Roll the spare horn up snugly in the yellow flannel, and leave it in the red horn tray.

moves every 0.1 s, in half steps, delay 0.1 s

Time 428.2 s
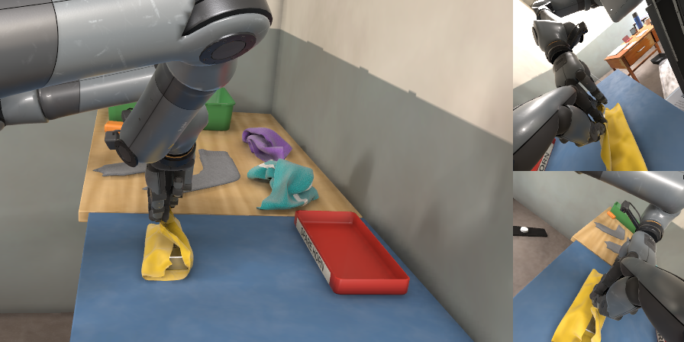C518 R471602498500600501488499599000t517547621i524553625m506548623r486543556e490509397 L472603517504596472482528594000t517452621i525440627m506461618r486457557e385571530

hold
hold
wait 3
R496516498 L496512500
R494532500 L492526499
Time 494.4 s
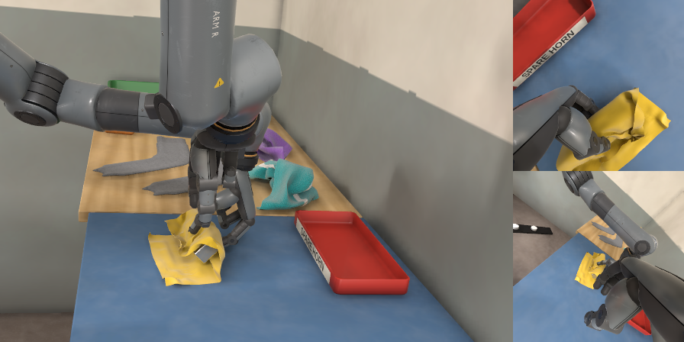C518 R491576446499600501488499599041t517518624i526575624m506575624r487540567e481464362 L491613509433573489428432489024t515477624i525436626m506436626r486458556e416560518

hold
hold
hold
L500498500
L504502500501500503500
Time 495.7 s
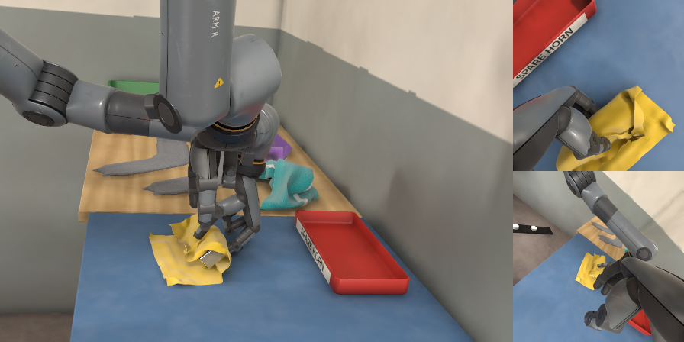C518 R491576446499600501488499599041t517518624i526575624m506575624r487540567e481464362 L494615509430571489430429489024t515477624i525436626m506436626r486458556e421559515

L498496499t503479495i499508498m500507496r500500502
L496492498t502501500i501490500m500489499r500502506
L496490498502500496500t501517500i502479499m500484499r500501507
L498490499t501522499i502479498m500478498
L500492500500500496500t500517499m500483499r500501505
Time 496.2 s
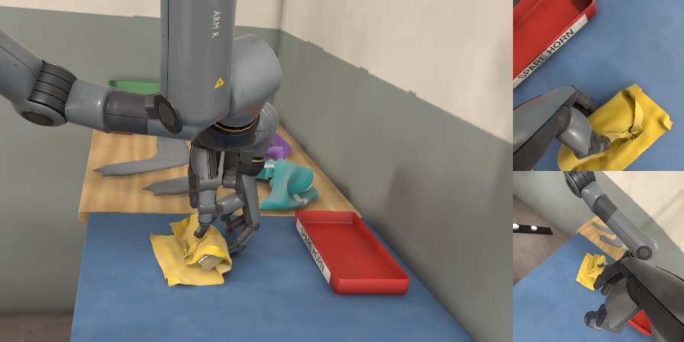C518 R491576446499600501488499599041t517518624i526575624m506575624r487540567e481464362 L494614509431572489429430489036t517479624i526425626m506427625r487459562e419559516

L504496502500500496500t500507499i501491499m500487499
L507498503502500496500t500501500i501494500m500492500
L512498503502500496500
L513498501500500496500m500496500
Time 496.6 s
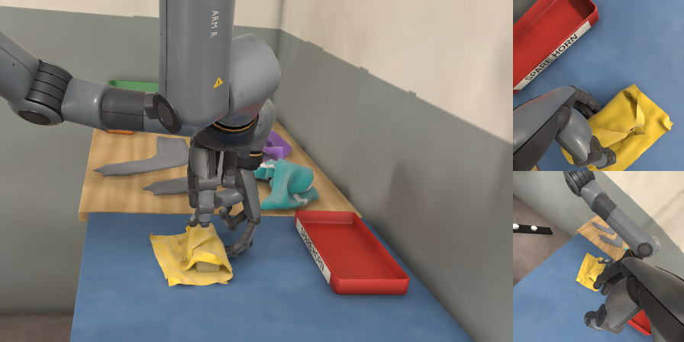C518 R491576446499600501488499599041t517518624i526575624m506575624r487540567e481464362 L494613510434574490427433488067t517495623i527412624m506410624r487460566e418559517

L511498500500500496500m500498500
L510496502502500496500m500499500
L512496503502500496500i500501500m500502500
L512496503500500496500i500503500m500504500
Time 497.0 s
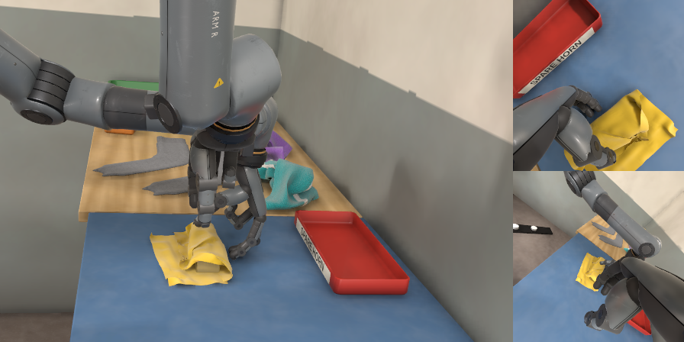C518 R491576446499600501488499599041t517518624i526575624m506575624r487540567e481464362 L497612510436576490425435488070t517494624i528409625m506407624r487460567e419559517

L510496502500500496500
L508492501500500494500m500503500
L506480500503500482500
L502468501506500470500
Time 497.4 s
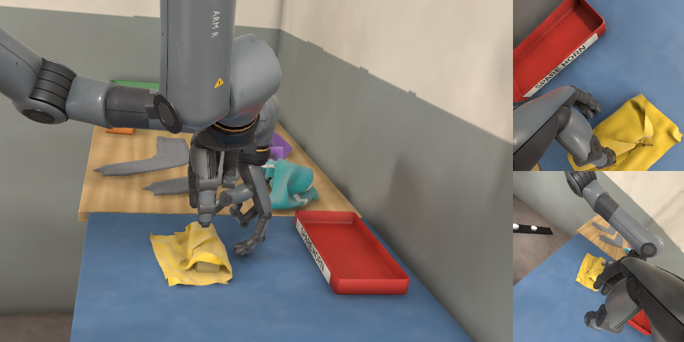C518 R491576446499600501488499599041t517518624i526575624m506575624r487540567e481464362 L499611510439579490422438488067t517494624i527412625m506411624r487460567e420558517

L486466497508500458500
L473470493508500449500
L463476489507500445500
L462482487509500447500
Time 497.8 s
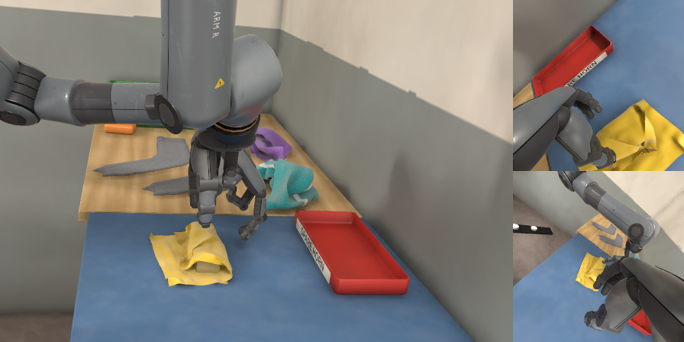C518 R491576446499600501488499599041t517518624i526575624m506575624r487540567e481464362 L498605510466594495407465486066t517494624i527412625m506412624r487460567e403562522

L469488487507500457500
L478492491504500469500e428506496
L489498495502500484500
hold
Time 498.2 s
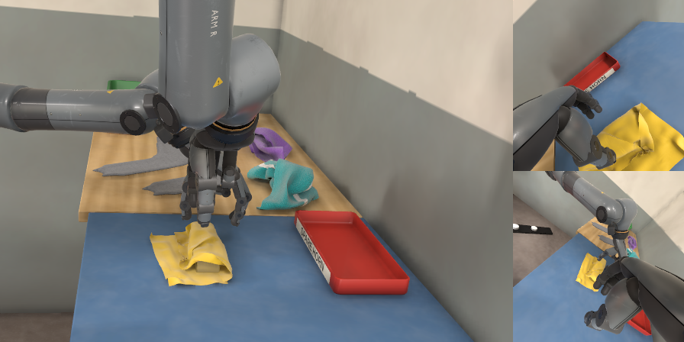C518 R491576446499600501488499599041t517518624i526575624m506575624r487540567e481464362 L492602507498600500401498485066t517494624i527412625m506412624r487460567e382566523

hold
hold
L498500499
L499510502t500506500i500495500m500494500
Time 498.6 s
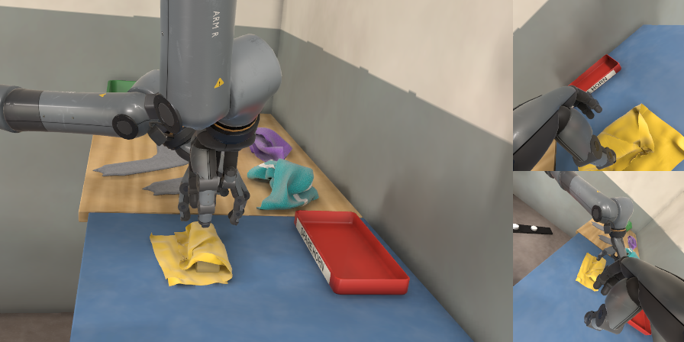C518 R491576446499600501488499599041t517518624i526575624m506575624r487540567e481464362 L492602507500600500401500485066t517494624i527412625m506412624r487460567e380566523

L503530510
L504542512i500496500
L503540510i500498500
L502534505
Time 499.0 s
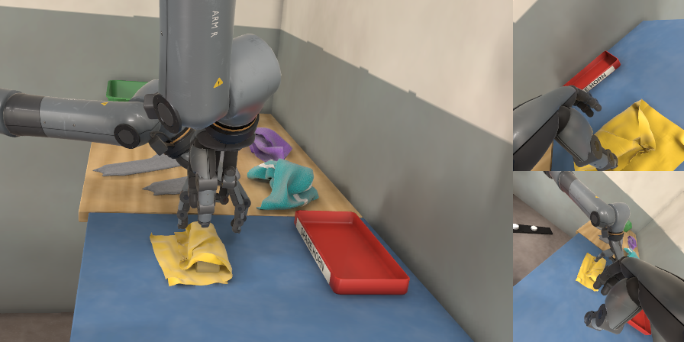C518 R491576446499600501488499599041t517518624i526575624m506575624r487540567e481464362 L493607509500600500401500485077t517500624i528407625m506407624r487460567e380567522

L500532500
L498530499
L498530499
L500522500
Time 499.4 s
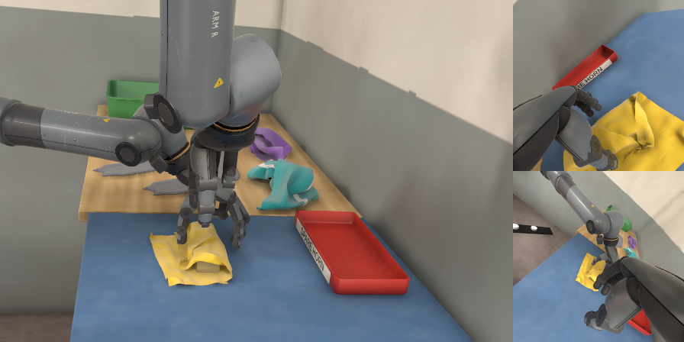C518 R491576446499600501488499599041t517518624i526575624m506575624r487540567e481464362 L493614510500600500401500485078t517500624i528406625m506406624r487460567e380568520

L500510500
hold
hold
hold
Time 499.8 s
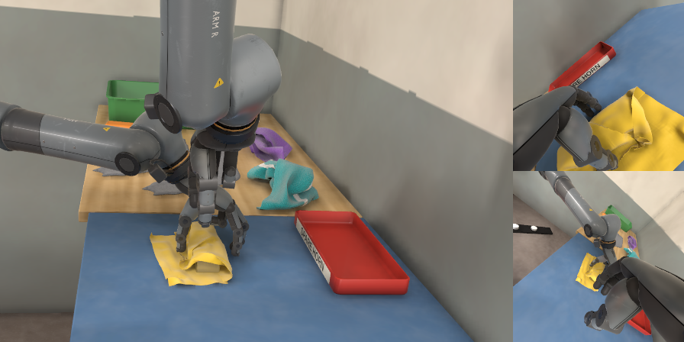C518 R491576446499600501488499599041t517518624i526575624m506575624r487540567e481464362 L493617510500600500401500485078t517500624i528406625m506406624r487460567e379569519

Lt500495500i499505500m500505500
hold
Lt500495500i500505500m500505500
Lt500495500i500505500m500505500
Lt500495500i500505500m500505500
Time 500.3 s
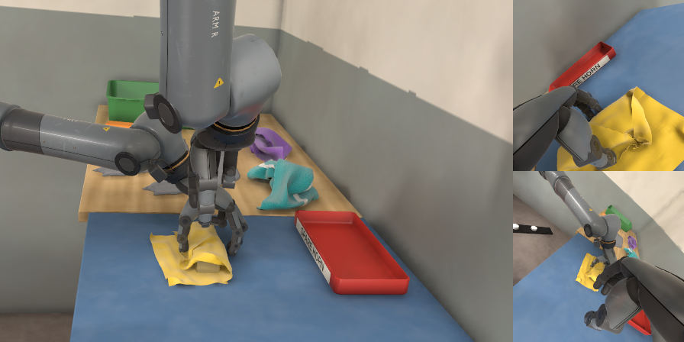C518 R491576446499600501488499599041t517518624i526575624m506575624r487540567e481464362 L493617510500600500401500485067t517495624i527412625m506412624r487460567e379569519

Lt500496500i500505500m500505500
Lt500496500i500505500m500505500
Lt500496500i500505500m500505500
Lt500496500i500505500m500505500
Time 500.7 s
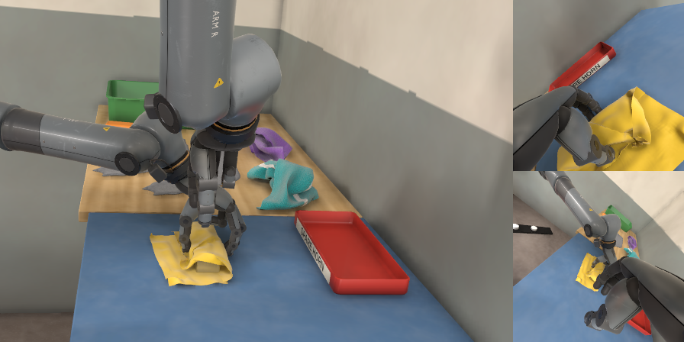C518 R491576446499600501488499599041t517518624i526575624m506575624r487540567e481464362 L493617510500600500401500485055t517490624i527418625m506418624r487460567e379569519

Lt500496500i500505500m500505500
Lt500496500i500505500m500505500
Lt500496500i500505500m500505500
Lt500496500i500505500m500504500
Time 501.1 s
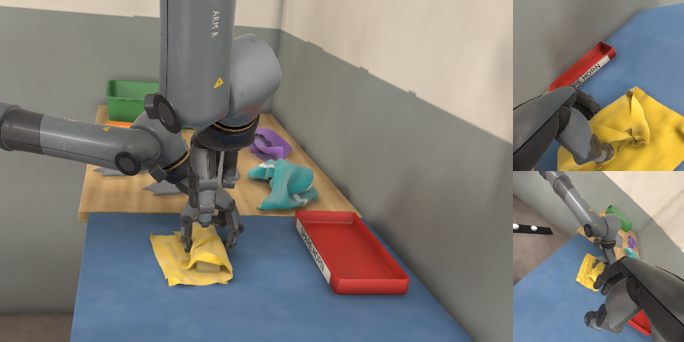C518 R491576446499600501488499599041t517518624i526575624m506575624r487540567e481464362 L493617510500600500401500485046t517486624i526424625m506425624r487460567e379569519

Lt500495500i500505500m500504500
Lt500495500i500505500m500504500
Lt500495500i500505500m500505500
Lt500499500i499506500m500505500
Li499506500m500506500
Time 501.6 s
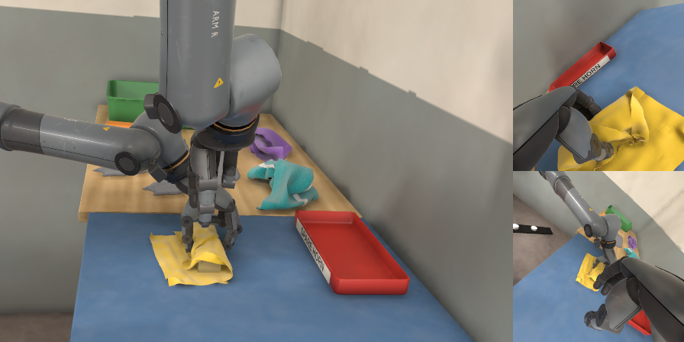C518 R491576446499600501488499599041t517518624i526575624m506575624r487540567e481464362 L493617510500600500401500485040t517485624i526429625m506429625r487460567e379569519

Li499507499m500506499
Li499508499m500507499
Li499508499m500507499
Lt500497499i500503499
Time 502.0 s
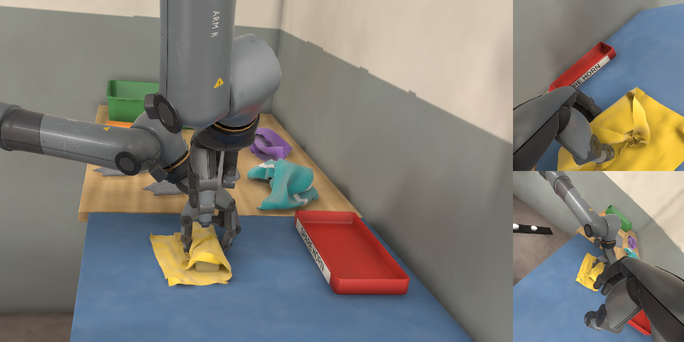C518 R491576446499600501488499599041t517518624i526575624m506575624r487540567e481464362 L493617510500600500401500485040t516489624i525433625m506433625r487460567e379569519

Lt501492499i500505498m500503498
Lt501480498i499509497m500507497r500499498
Lt502471495i499514496m500512495r500500497
Lt502468494i499516495m500514494r500500497
Lr500500497
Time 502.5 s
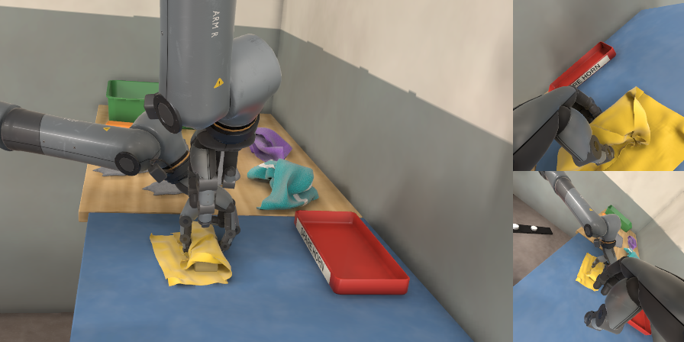C518 R491576446499600501488499599041t517518624i526575624m506575624r487540567e481464362 L493617510500600500401500485039t516489623i525434625m506434625r487460565e379569519

Lr500500497
Lr500500497
Lr500500497
Lt503468494
